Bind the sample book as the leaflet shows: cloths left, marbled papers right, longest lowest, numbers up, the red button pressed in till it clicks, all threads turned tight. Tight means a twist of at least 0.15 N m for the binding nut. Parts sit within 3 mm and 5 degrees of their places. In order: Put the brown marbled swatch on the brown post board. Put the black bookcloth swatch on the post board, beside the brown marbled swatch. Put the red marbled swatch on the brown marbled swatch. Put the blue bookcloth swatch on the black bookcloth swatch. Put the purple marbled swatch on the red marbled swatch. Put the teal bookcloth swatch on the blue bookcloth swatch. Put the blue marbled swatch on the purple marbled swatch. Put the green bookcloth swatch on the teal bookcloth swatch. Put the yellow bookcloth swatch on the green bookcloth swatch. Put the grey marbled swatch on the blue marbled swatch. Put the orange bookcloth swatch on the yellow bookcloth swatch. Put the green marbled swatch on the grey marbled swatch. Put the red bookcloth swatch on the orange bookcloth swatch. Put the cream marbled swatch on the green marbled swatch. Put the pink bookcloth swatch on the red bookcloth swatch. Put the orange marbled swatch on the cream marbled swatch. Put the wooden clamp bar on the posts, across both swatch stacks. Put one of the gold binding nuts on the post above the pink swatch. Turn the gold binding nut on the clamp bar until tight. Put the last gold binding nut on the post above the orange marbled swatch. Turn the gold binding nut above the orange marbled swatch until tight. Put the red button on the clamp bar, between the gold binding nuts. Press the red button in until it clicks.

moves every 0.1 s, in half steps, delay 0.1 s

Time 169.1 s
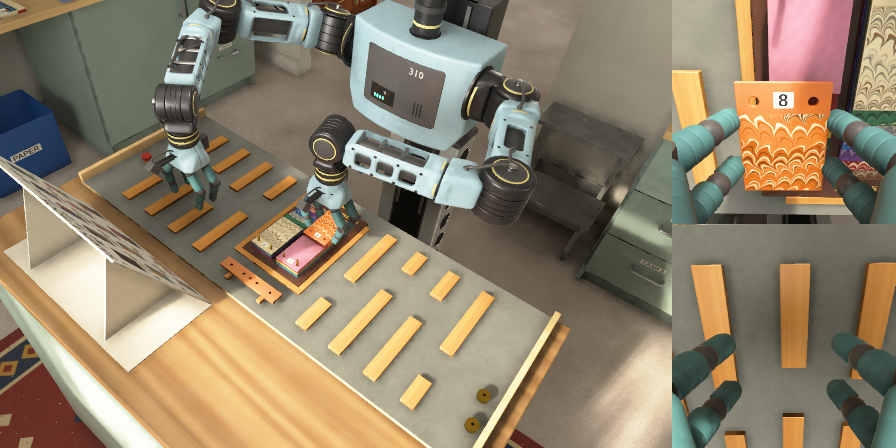C546 R440694458500600500422500562062t518461631i519539631m481539631r481461631e448631534 L510697440502600501422501562053t519534631i519465631m481465631r481534631e582645417

L410504516
L427508512
L443512508
L460514505
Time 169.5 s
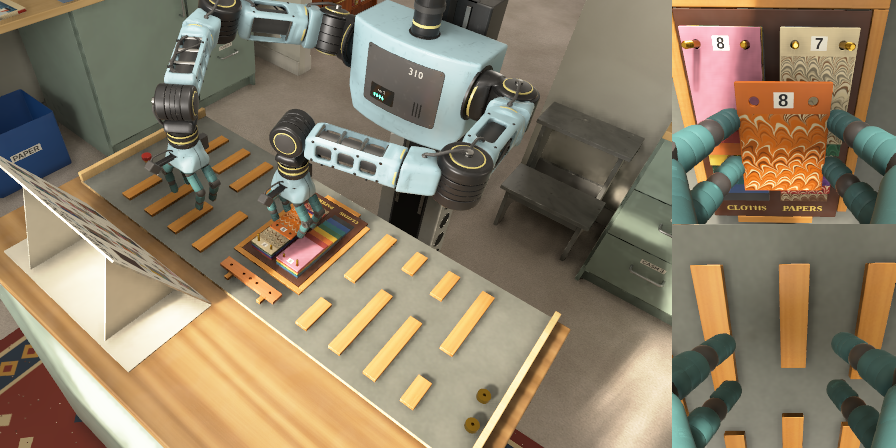C546 R440694458500600500422500562062t518461631i519539631m481539631r481461631e448631534 L493697443501600501422501562053t519534631i519465631m481465631r481534631e567645424

L473514503
hold
hold
hold
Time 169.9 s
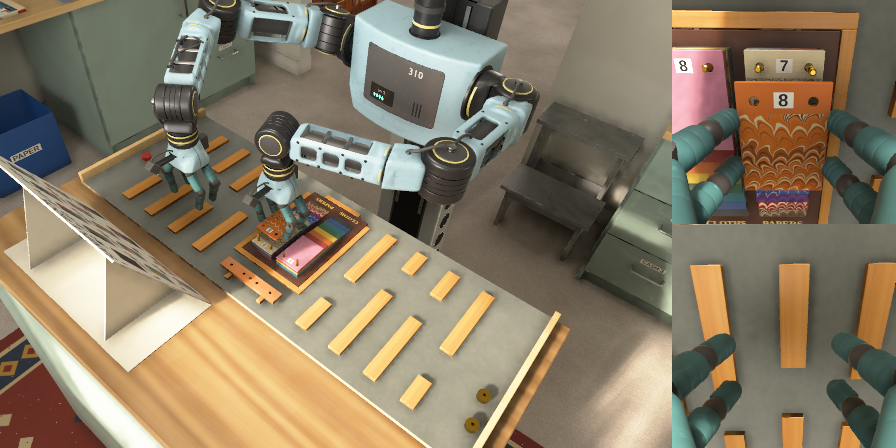C546 R440694458500600500422500562062t518461631i519539631m481539631r481461631e448631534 L487700444501600500422500562053t519534631i519465631m481465631r481534631e562646427

hold
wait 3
L504498499
hold
hold
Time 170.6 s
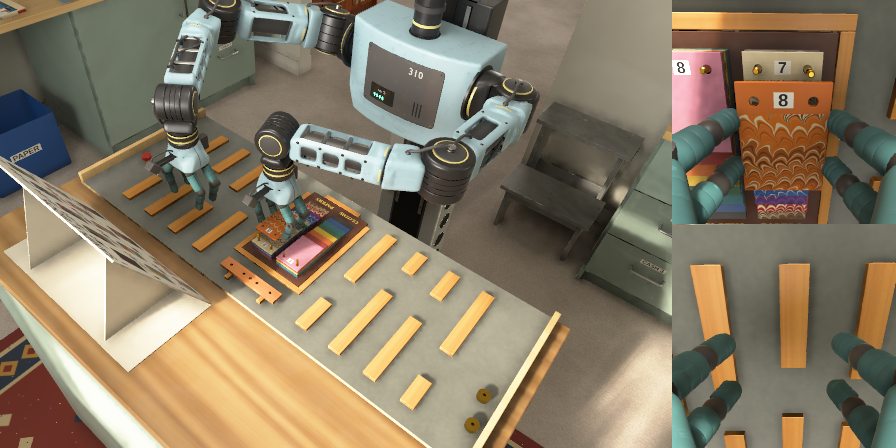C546 R440694458500600500422500562062t518461631i519539631m481539631r481461631e448631534 L487700444500600500422500562053t519534631i519465631m481465631r481534631e562646427

hold
L496500491
L490500485
L489502483
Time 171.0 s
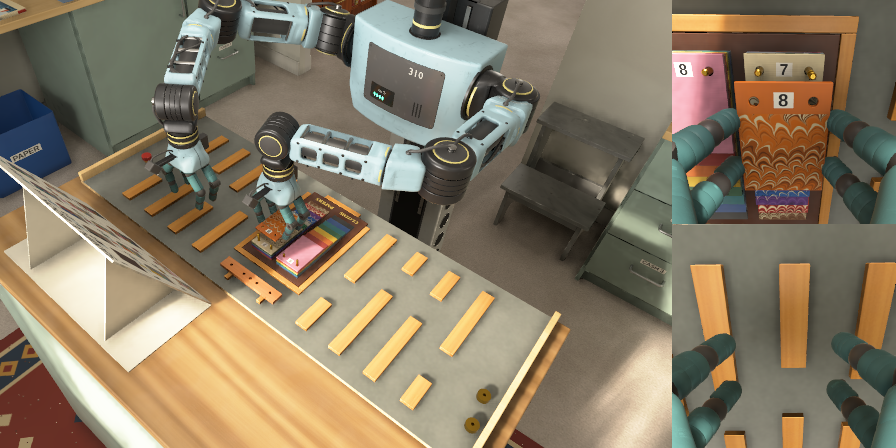C546 R440694458500600500422500562062t518461631i519539631m481539631r481461631e448631534 L487700443500600500422500562053t519534631i519465631m481465631r481534631e562646427

L491504487
L497506492
L501508497
L503510501
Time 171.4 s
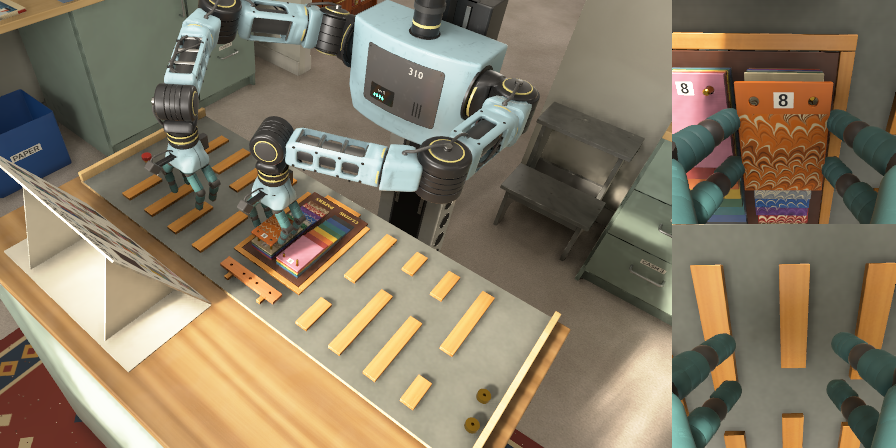C546 R440694458500600500422500562062t518461631i519539631m481539631r481461631e448631534 L485701441500600500422500562053t519534631i519465631m481465631r481534631e561646428

L503512501
hold
L503504501
hold
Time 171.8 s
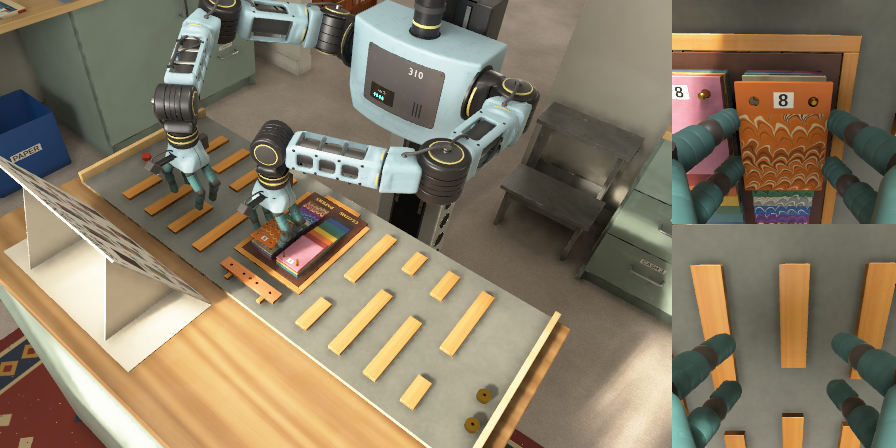C546 R440694458500600500422500562062t518461631i519539631m481539631r481461631e448631534 L485702441500600500422500562053t519534631i519465631m481465631r481534631e561647428

hold
L503502501t500491499i500515498m500515498r500485498
L504504502t500490499i500516498m500516498r500484498
L504506502i500517497r500484497
L504508502t500492499i500513498m500512498r500488498
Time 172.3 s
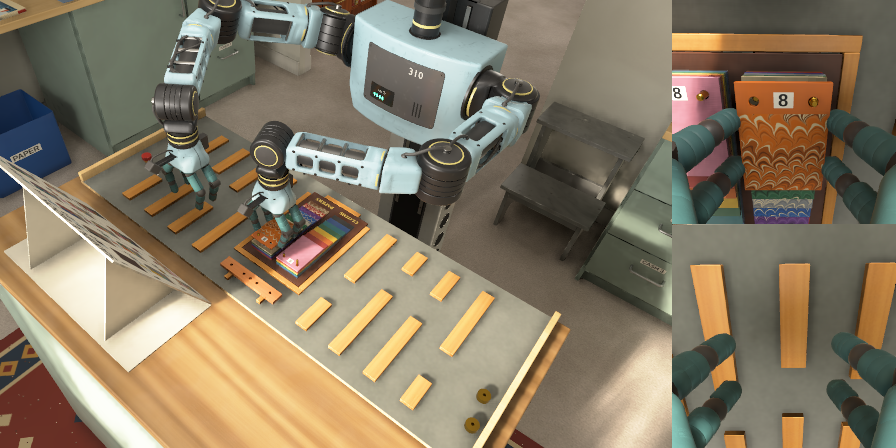C546 R440694458500600500422500562062t518461631i519539631m481539631r481461631e448631534 L485703441500600500422500562053t519534631i519465631m481465631r481534631e561647428

Lt500498500i500504500m500504500r500496500
L503502501t500501500i500499500m500499500r500501500
L503498501t500503500i500497500m500497500r500503500
L503492501t500504500i500497500m500497500r500503500
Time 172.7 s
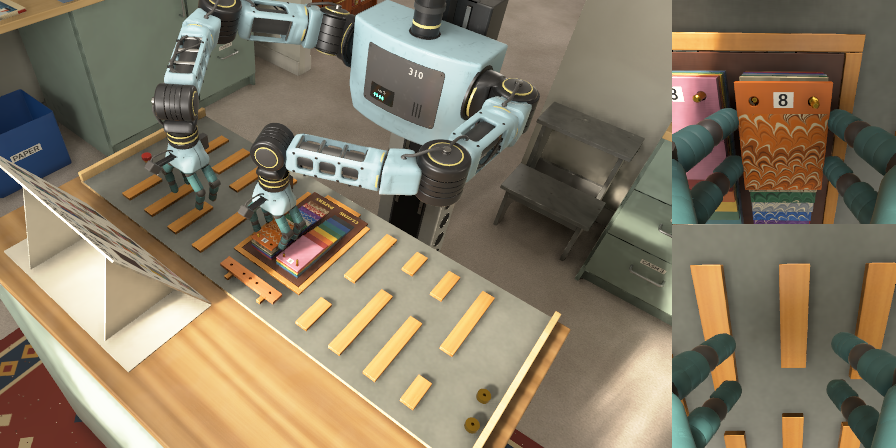C546 R440694458500600500422500562062t518461631i519539631m481539631r481461631e448631534 L485704441500600500422500562056t519535631i519463631m481464631r481536631e561648428

L503474501
R504498499500496500500t500506500i500494500m500494500r500506500 L507452496r500502500
R512498485500482500500t500512500i500488500m500488500r500512500 L524438475
R521496467500462500500t500512500i500488500m500488500r500512500 L545438449500494500500t500494500i500506500m500506500r500494500
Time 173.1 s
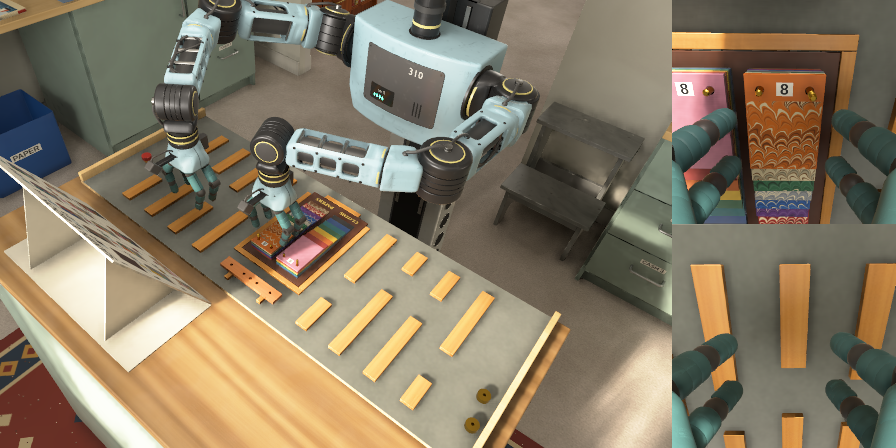C546 R440694458500600500421500561056t518464631i519536631m481536631r481464631e448631534 L485699441500600500422500562061t519539631i519461631m481462631r481538631e561646428

R535494436501436502500t500503499i500495499m500495499r500505499 L568458422500478500500t500488500i500512500m500512500r500488500
R545494415501414502500t500506499i500490498m500490498r500510498 L582478403500462500500t500488500i500512500m500512500r500488500
R551498407498400501500t500502500i500497500m500497500r500503500 L591494395502450499500t500499500i500502500m500502500r500498500
R549506410498394501500t500506500i500492499m500491499r500508499 L595500393502446499500t500495499i500508498m500508498r500492498
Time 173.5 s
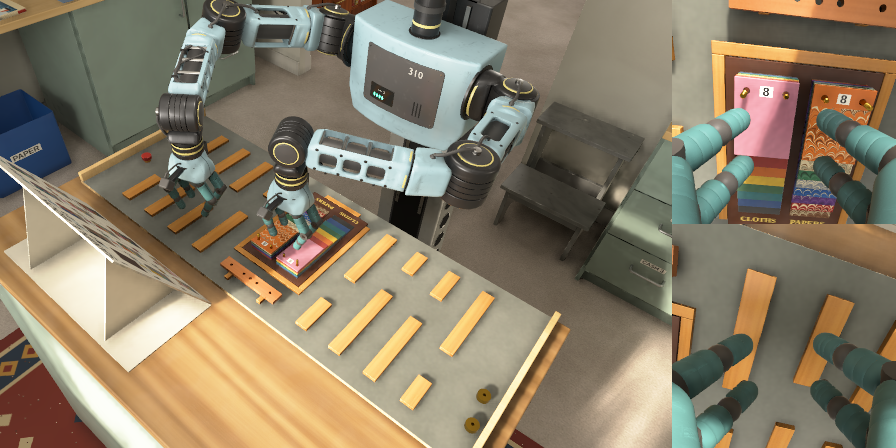C546 R445694448500600501404500528035t518474630i519525630m481525630r481475630e452633525 L496693428499600500414500551040t519528631i519471631m481472631r481528631e570643422

R543518424498392501500t500501500i500498500m500498500r500501500e553526417 L593500394502444499500t500498500i500503500m500503500r500497500
R535526436498392501500t500499501i500502501m500502501r500498501e552526430 L592500396499444498500t500493499i500509498m500509498r500491498
R528530451498392501500i500504501e545526444 L591500395499444498500t500498501i500502501m500501501r500499501
R521528462497396499500r500497501e538524456 L590502396499444498500t500497499i500505499m500505499r500495499
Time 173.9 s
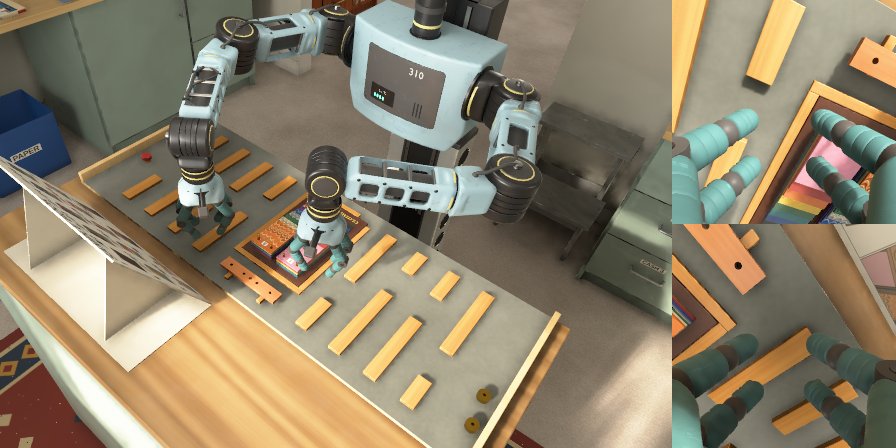C546 R452697434500600501406500467032t518475631i519523631m481523631r481477630e460637512 L511693409499600501402499521031t519524630i519477630m481477630r481523630e586644415

R514522474498410501500m500502500 L590502396499444498500t500501501i500498501m500498501r500502501
R511516483498430501500 L590502396499444498500
R506508491500456500500 L591500395499444498500m500498501
R503504498 L590500396499444498500
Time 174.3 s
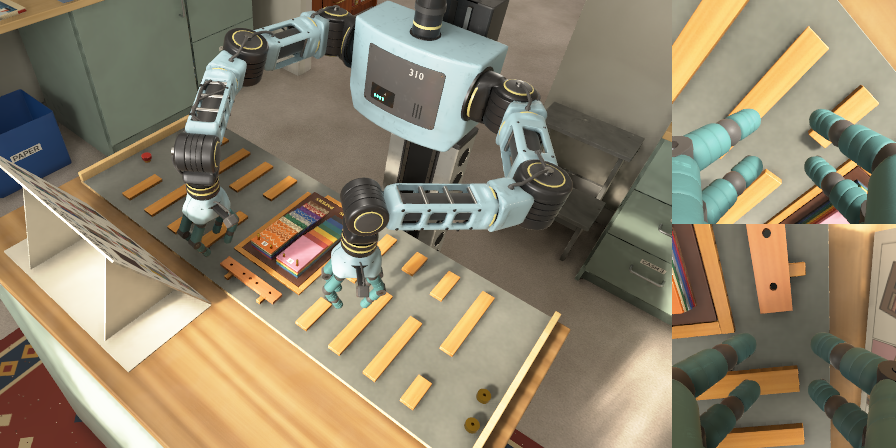C546 R454700429500600500433500425035t518474631i519525631m481525631r481475631e465640506 L525693391500600501401500489031t519524631i519477631m481477631r481523631e598644413

L587502400499444498500
L582506406499444498500
L572516420499444498500
L560528432497444499500
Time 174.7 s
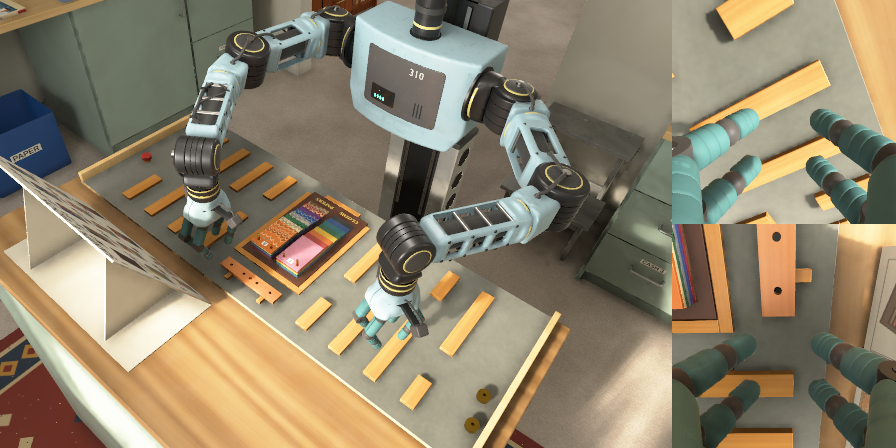C546 R454701429500600501438501422035t518474631i519525631m481525631r481475631e466641505 L540694374500600501410500457032t519524631i519476631m481476631r481524631e605645413

L547536448497444499500
L536536460497446499500
L524528475499454498500
L515520483500464500500
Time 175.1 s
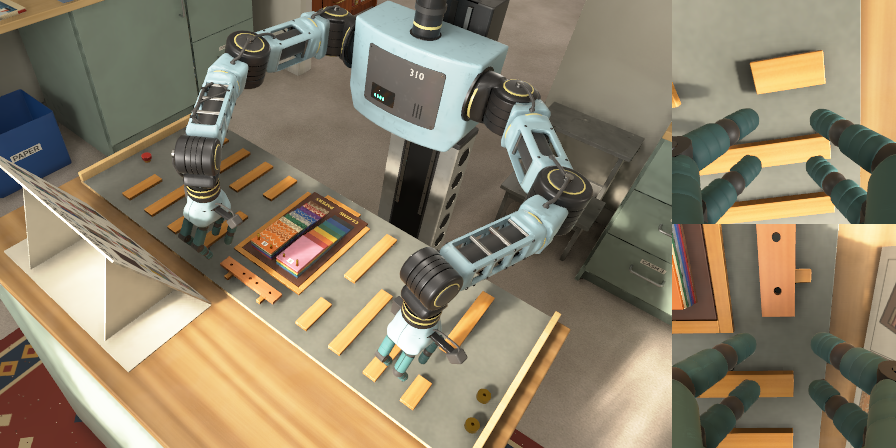C546 R454701429500600501438500422035t518474631i519525631m481525631r481475631e466641505 L548700364500600501428500431032t519524631i519476631m481476631r481524631e607647413

L507510493500478500500
L504504499
hold
hold
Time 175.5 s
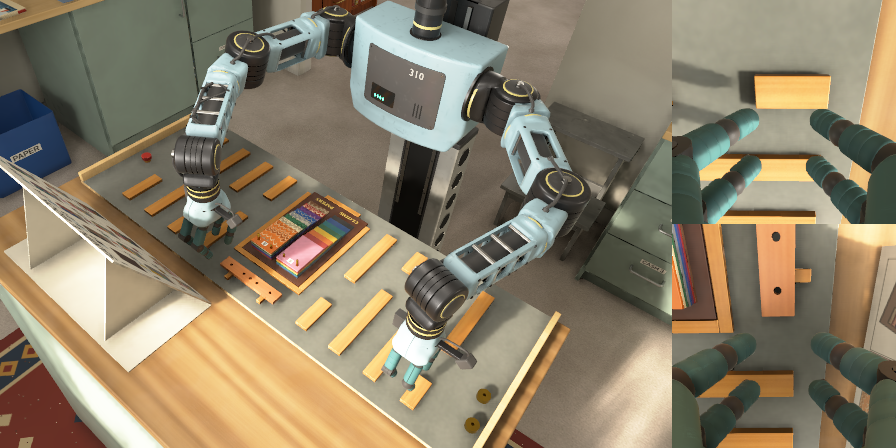C546 R454701429500600501438500422035t518474631i519525631m481525631r481475631e466641505 L549702362500600501437501422032t519524631i519476631m481476631r481524631e607648413

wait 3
L498498504
R500500507 L497496507
hold
R497498507
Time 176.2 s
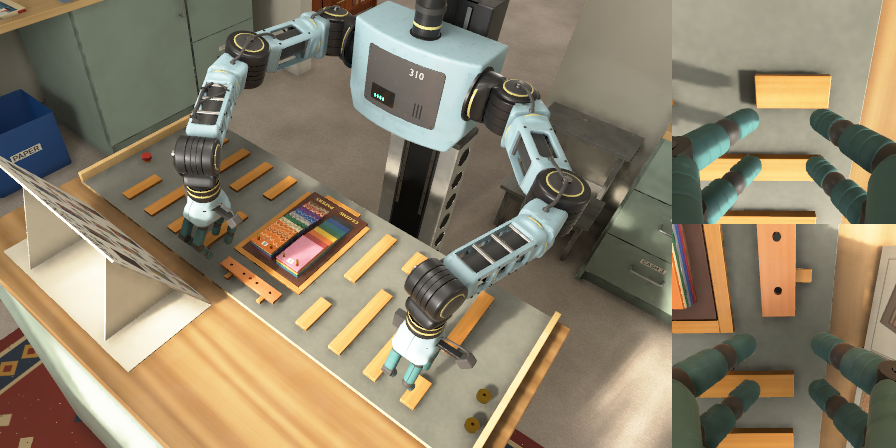C546 R454701429500600501438500422035t518474631i519525631m481525631r481475631e466641505 L549702363500600501437500422032t519524631i519476631m481476631r481524631e607648413

R499498506 L498498504
hold
hold
hold
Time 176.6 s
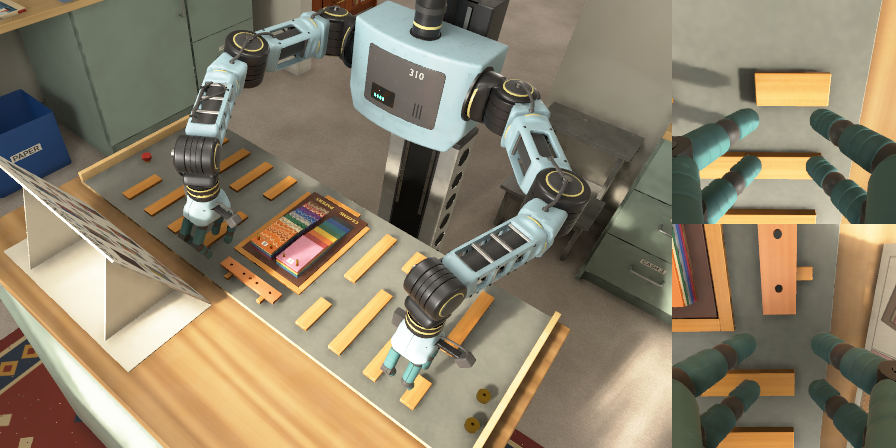C546 R454701429500600501438500422035t518474631i519525631m481525631r481475631e466641505 L548702363500600501437500422032t519524631i519476631m481476631r481524631e607648413

B500506500
B500519500
B500534500
B500545500
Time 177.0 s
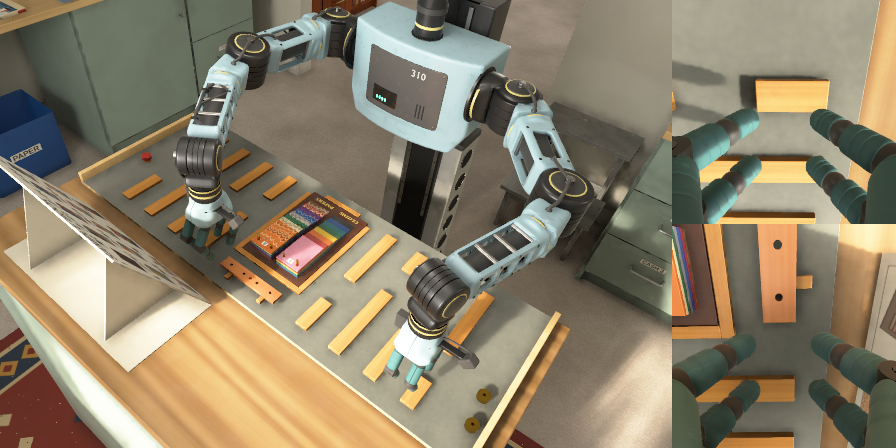C546 R456701427500600500438500422035t518474631i519525631m481525631r481475631e468641503 L551701361501600500437500422032t519524631i519476631m481476631r481524631e609648411

B499549501
B499546501
B500536500
B500522500
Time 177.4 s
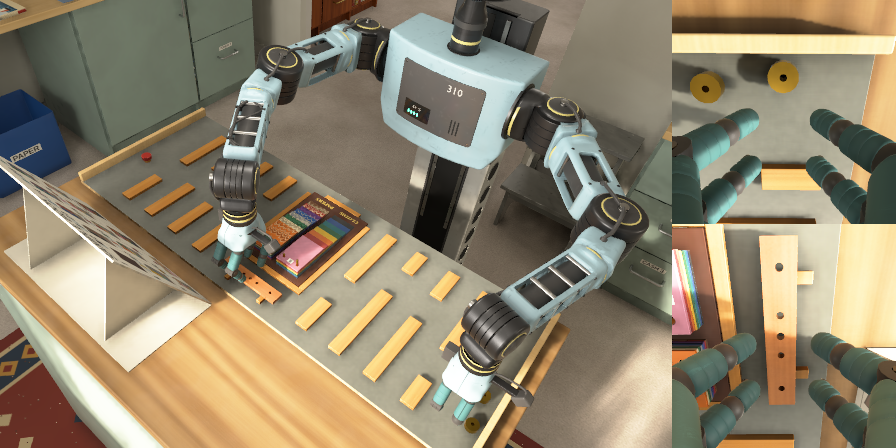C546 R474701414499600501438500422035t518474631i519525631m481525631r481475631e483641491 L569703347500600501437500422032t519524631i519476631m481476631r481524631e624648399

hold
hold
hold
hold
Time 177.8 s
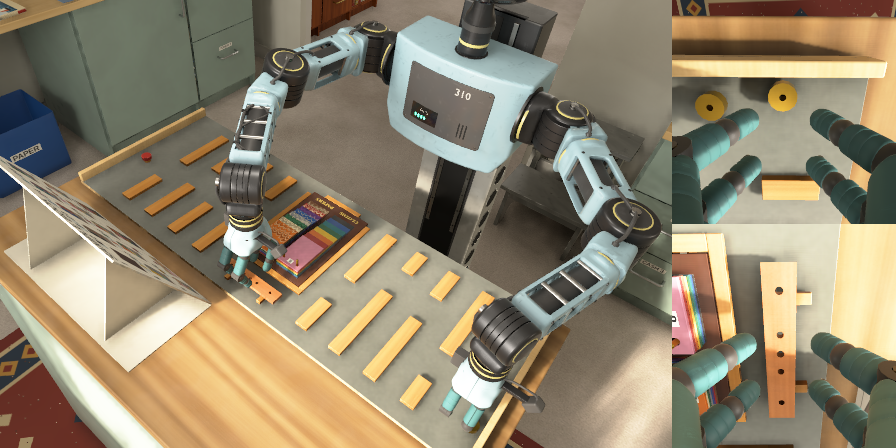C546 R475701413500600501438500422035t518474631i519525631m481525631r481475631e487641488 L570702346500600500437500422032t519524631i519476631m481476631r481524631e628648396

hold
hold
hold
hold
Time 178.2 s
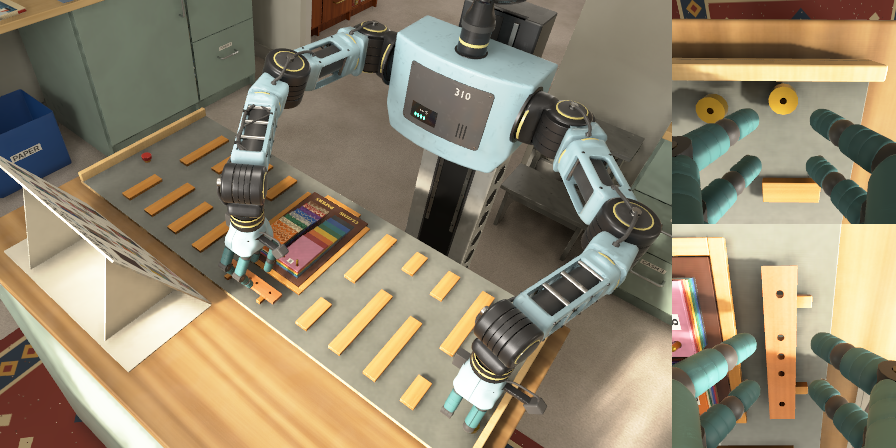C546 R476701412500600501438500422035t518474631i519525631m481525631r481475631e487641488 L571702345500600501437500422032t519524631i519476631m481476631r481524631e629648396

R500510507 L501508504
R503522508 L502520503
R503536508 L504534502
R503542508497498499500 L501540502497500499500
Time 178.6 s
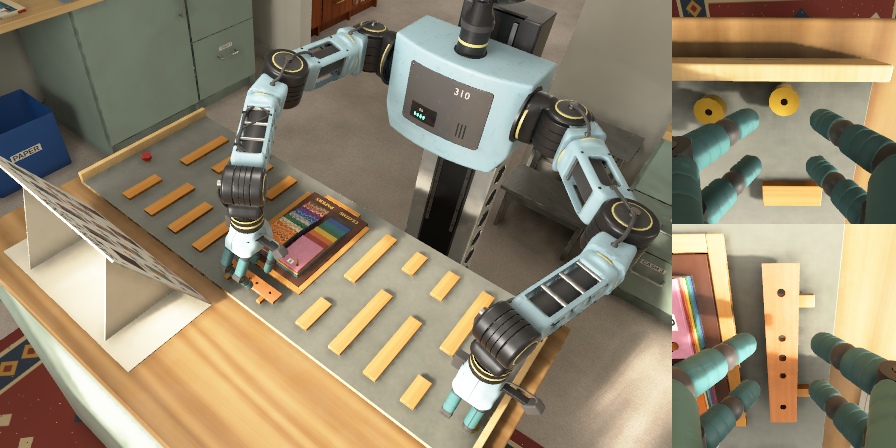C546 R476703413500600501438500422035t518474631i519525631m481525631r481475631e487641488 L571704346500600501437501422032t519524631i519476631m481476631r481524631e629648396

R500538507 L499536503
R499528506t500507500i500494500m500494500r500506500 L498528504t500494500i500505500m500505500r500495500
R499516506500500500500t500503500i500498500m500498500r500502500 L501514504
R501508504t500506498i500492498m500492498r500508498 L502506503t500494500i500505500m500505500r500495500
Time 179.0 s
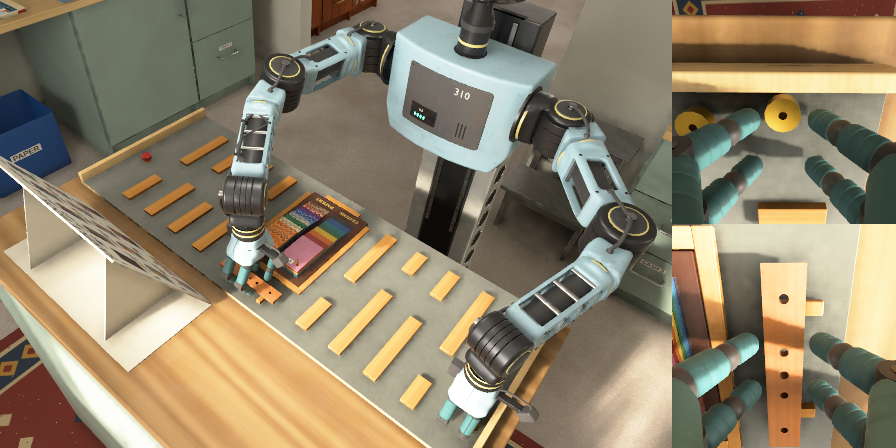C546 R476709413500600500438500421029t518478632i519523631m481523631r481477631e486644489 L570710346500600500437500422027t519521632i519478631m481478631r481522631e629651396

R502502503t500506500i500495500m500495500r500505500 Lt500494500i500505500m500505500r500495500
Rt500505500 Li500505500m500505500r500495500
Rt500501500i500498500m500498500r500502500 Lt500497499i500503499m500503499r500497499
Rt500504498i500491497m500491497r500508497 Lt500494497i500509497m500508497r500493497
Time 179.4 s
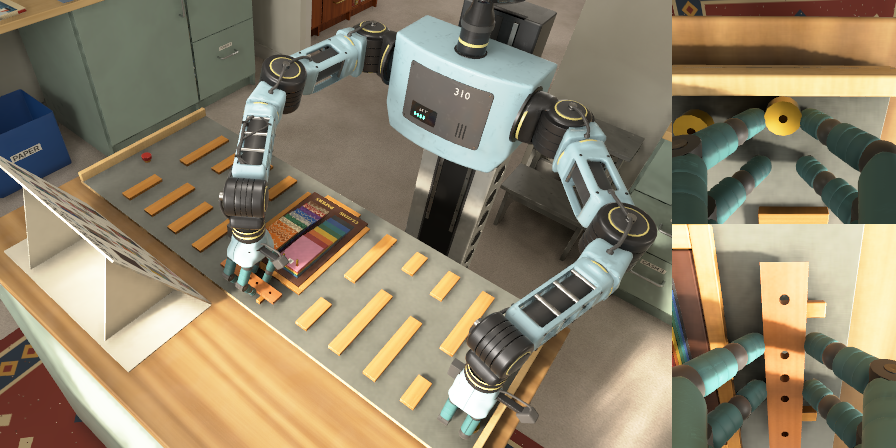C546 R476710413500600500438500421023t518481632i519520631m481520631r481481631e486645489 L571711346500600500437500422019t519517632i519481632m481484631r481516631e629651396

Rt500508496i500484494m500485494r500514495 Lt500490496i500515494m500512495r500488495
R501496502t500509496i500484494m500484494r500514494 L499496503t500490496i500516494m500512495r500488495
R501476504m500485495 L499480503i500517493
R502450506i500486495m500486495 L501462504t500489496i500518493m500506498r500494498
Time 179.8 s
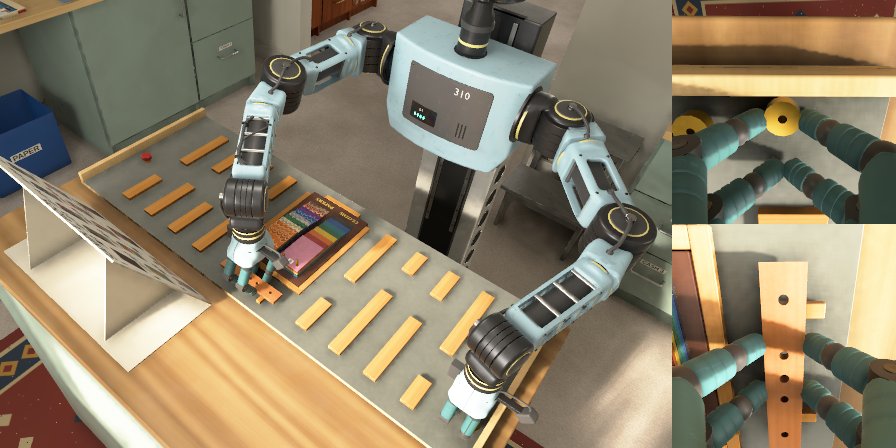C546 R476710413500600500438500421021t518482630i519519631m481519630r481482630e486645489 L571711346500600500437500422017t519515631i519482631m481494627r481507627e629651396

R508420512 L501446504
R516404521e489452517 L501436504r500495498
R532424539e476452533 L499440503
R547458553e467460545 L502448503t500490497i500516494m500504498r500496498
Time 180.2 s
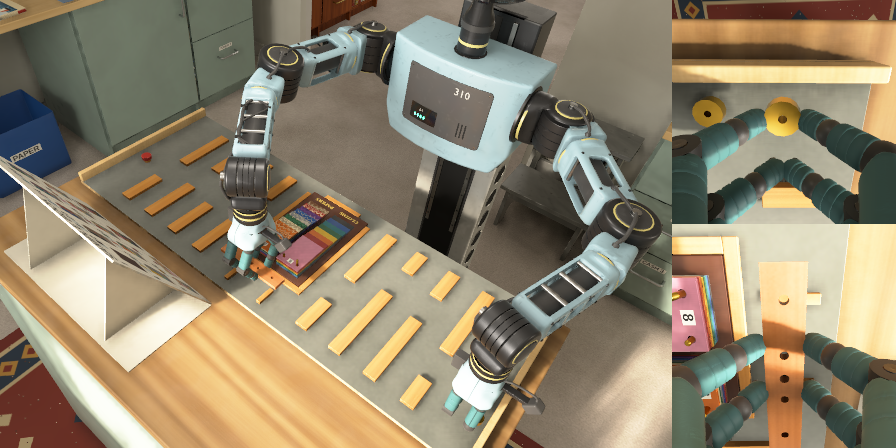C546 R478697414500600499438499421021t518482630i519519631m481519631r481482630e485640491 L571702346500600500437500422017t519515631i519482631m481494628r481506627e629648396

R548496555e468482542 L501466504
R538518547
R525526531 Lt500491497i500514495m500503499r500498499
R515526519 Lt500492497m500502499
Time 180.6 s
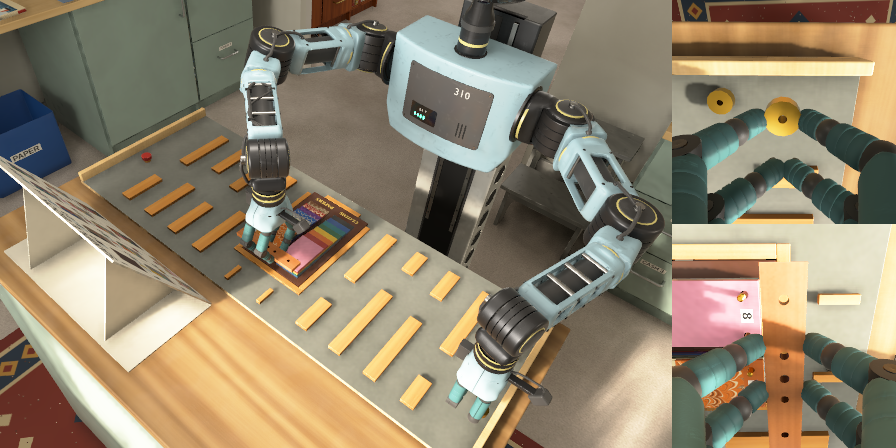C546 R485696422499600499438499421021t518482630i519519631m481519631r481482630e479634498 L571697346500600500437500422017t519515631i519482631m481494628r481507627e629646396

Li500513496m500501500r500499500
R503508505 Lt500493498i500512496r500499500
Lm500500499
Lr500499500
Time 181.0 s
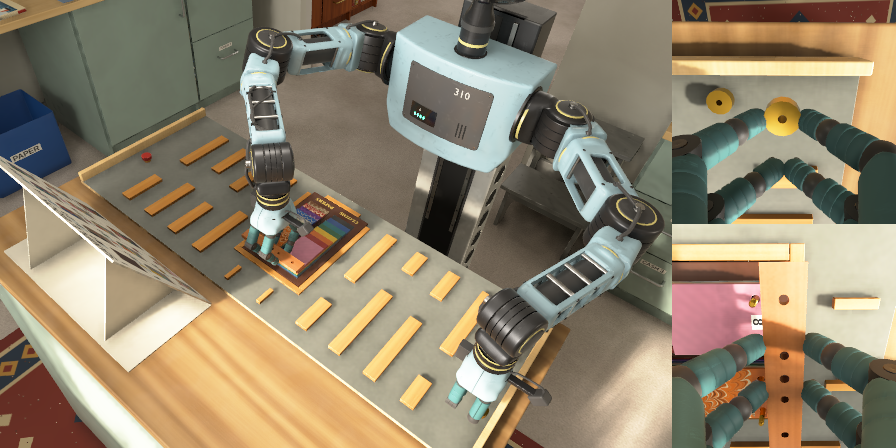C546 R486699423500600500438500421021t518482630i519519631m481519631r481482630e478636500 L571697346500600500437500422017t519516631i519482631m481493628r481507628e629646396

R501500504 Li500511497m500499500r500501500
Lt500494498
hold
R502498511
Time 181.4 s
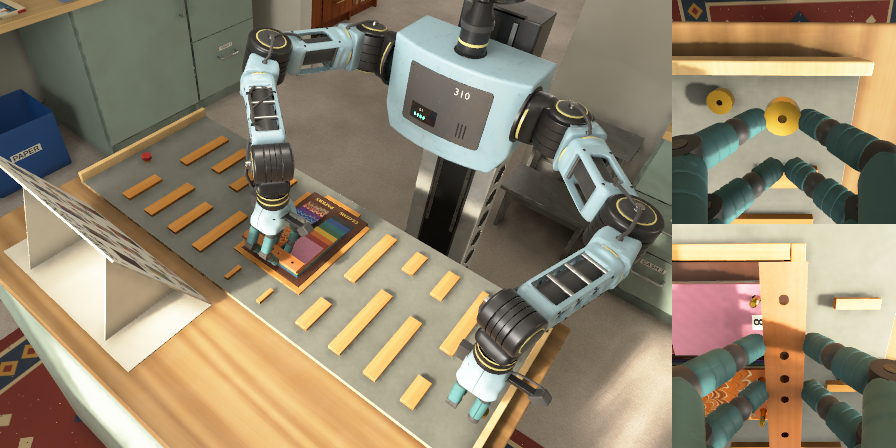C546 R486699424500600500438500421021t518482630i519519631m481519631r481482630e478636500 L571697346500600500437500422018t519516631i519482631m481492628r481508628e629646396

R509498525
R512500533
R511502531
R507502522
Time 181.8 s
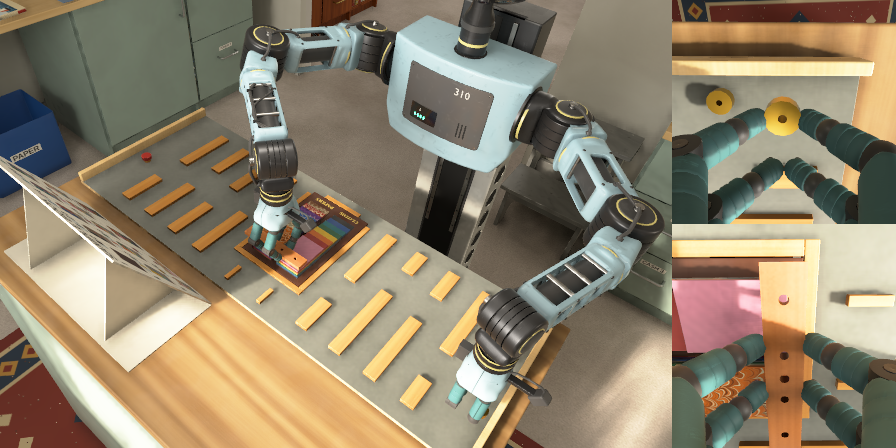C546 R488699427500600500438500421021t518482630i519519631m481519631r481482630e476635502 L571697346500600500437500422018t519516631i519482631m481492628r481508628e629646396

hold
hold
hold
R499500503
R499502503
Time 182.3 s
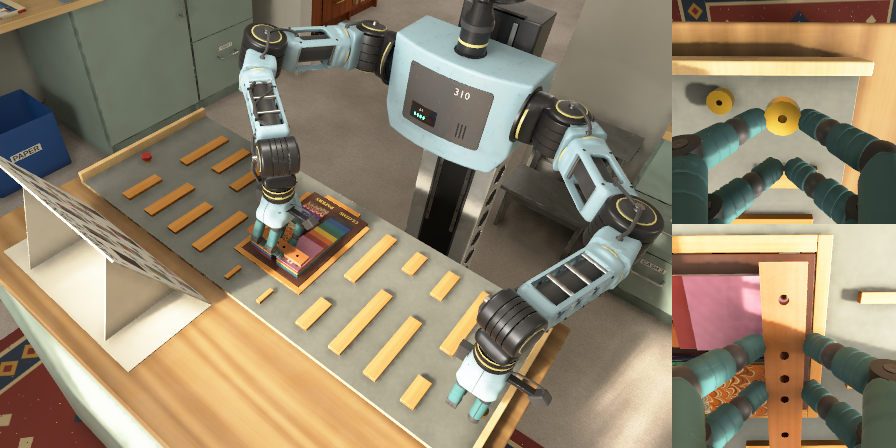C546 R488699428500600500438500421021t518482630i519519631m481519631r481482630e475635504 L571697346500600500437500422018t519516631i519482631m481492628r481508628e629646396

R499506503
R499508503
R501508502
R501506502i500485494m500485494
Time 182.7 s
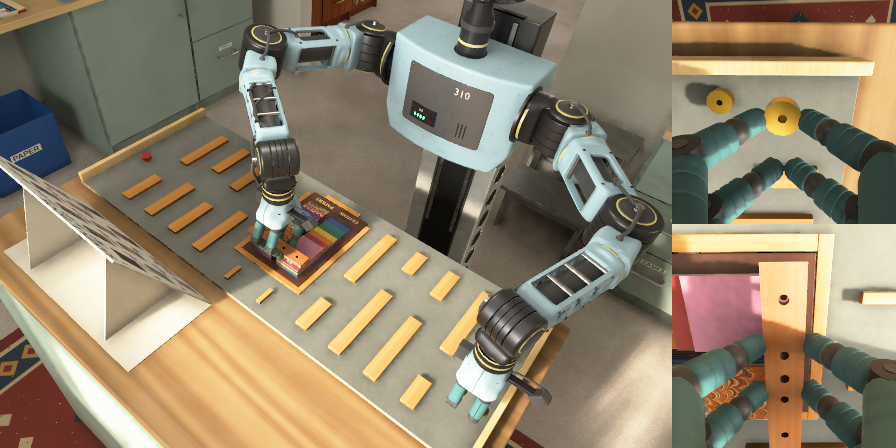C546 R488700428500600500438500421021t518482630i519519631m481519631r481482630e475636504 L571697346500600500437500422018t519516631i519482631m481492628r481508628e629646396

R501504502
hold
hold
R501500504
hold
